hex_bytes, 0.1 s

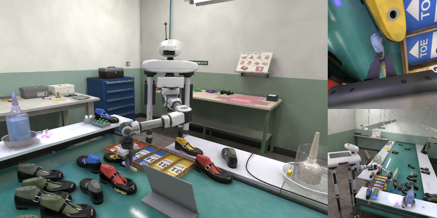R -181 594 1047, 5 100 6, 64 -8 76, 14. Base. Camera 1326, 0 24 97, 100 -2 0

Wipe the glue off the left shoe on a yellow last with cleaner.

90B7797EF8047F786BFEE800800800
